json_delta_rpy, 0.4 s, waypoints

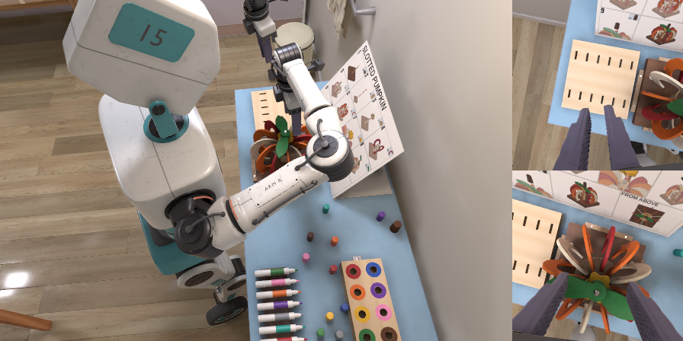R 421 54 242, 8 -2 -100, -19 -98 0, 78. L 444 281 304, 14 0 -99, 0 -100 0, 19. Base. Camera 83 -537 1138, 16 47 -87, 91 -41 -6

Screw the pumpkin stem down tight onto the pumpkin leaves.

{"right": {"position": {"x": 39.3, "y": -82.9, "z": 27.3}, "rotation": {"roll": -0.1, "pitch": 1.0, "yaw": -1.5}, "grip": 0.33}, "left": {"position": {"x": 0.0, "y": -0.2, "z": 0.0}, "rotation": {"roll": 0.1, "pitch": 0.0, "yaw": 0.0}}}
